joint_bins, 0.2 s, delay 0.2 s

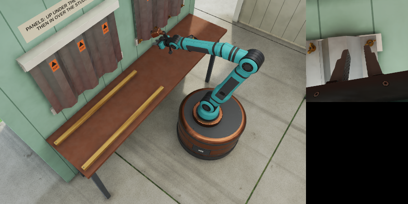R joints 60 -21 129 -16 12 10, 327 -490 981, 39 -79 -48, 86 49 -12, 27. Base. Camera 905 884 2289, -21 -54 -82, -92 40 -3

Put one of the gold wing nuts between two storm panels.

150 131 121 139 160 118 62 128 128 128
